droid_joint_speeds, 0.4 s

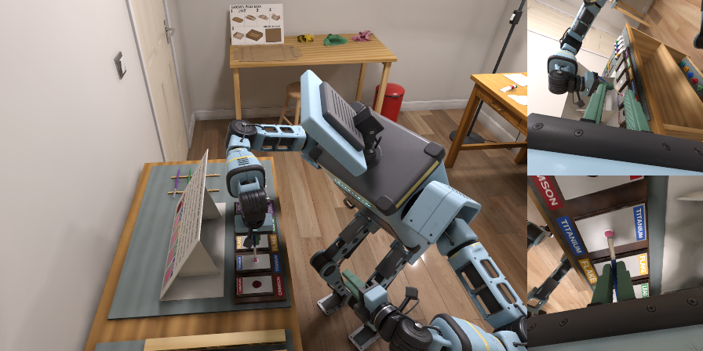R joints 143 18 -100 92 -72 96 11, 508 -83 100, -9 -17 -98, 87 -49 0, 8. L joints 70 72 -24 114 -29 71 -149, 416 231 192, -13 -97 -21, -12 22 -97, 28. Torso joints 258. Base. Camera 888 565 972, -42 -65 -63, -83 55 -1

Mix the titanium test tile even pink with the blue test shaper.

[0.00, 0.06, 0.01, 0.10, 0.00, -0.01, 0.03, 0.95, 0.00, 0.00, 0.00, 0.00, 0.00, 0.00, 0.00, 0.74, 0.000, 0.000, 0.000, 0.000]
